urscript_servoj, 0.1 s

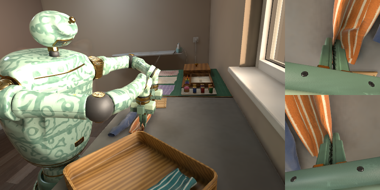R joints 95 -19 -90 72 119 -107 30, 402 181 31, -8 3 -100, 99 9 -8, 3. L joints 87 82 -82 129 118 -102 -4, 382 350 31, -8 -4 -100, -99 -14 9, 4. Torso joints 198. Base. Camera 742 -538 454, -39 86 -33, 92 39 -8
servoj([1.6510, -0.3314, -1.5718, 1.2496, 2.0697, -1.8739, 0.5159]) # right
rq_move(247) # right
servoj([1.5097, 1.4350, -1.4340, 2.2434, 2.0659, -1.7831, -0.0707]) # left
rq_move(245) # left
set_torso([0.198])
set_base([0.000, 0.000, 0.0000])

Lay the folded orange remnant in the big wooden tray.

servoj([1.7085, -0.3305, -1.5464, 1.2718, 2.1465, -1.9090, 0.5532]) # right
rq_move(243) # right
servoj([1.5613, 1.4558, -1.3975, 2.2720, 2.1708, -1.8706, -0.0225]) # left
rq_move(242) # left
